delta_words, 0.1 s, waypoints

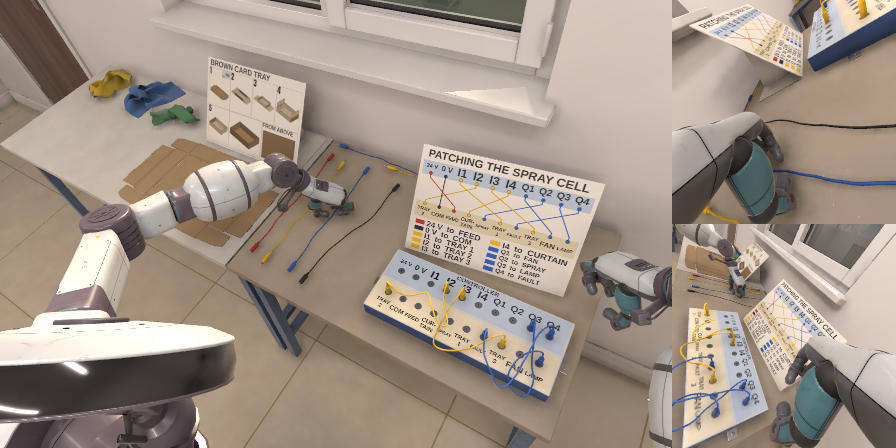R 398 858 424, -6 100 -4, -20 2 98, 18, tips 24 30 133, 25 84 135, 9 54 91. L -158 1084 893, 0 99 14, -100 0 -1, 10, tips 24 -37 133, 26 -79 134, 8 -55 93. Base. Camera 1084, -11 78 62, 99 14 0

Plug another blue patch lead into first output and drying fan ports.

R down 1 tipaway 0 open 2t500500500i500502500m500500502 L left 1 down 1 away 1 ccw 1 close 7t500495500i500504501m500500500 B499500500
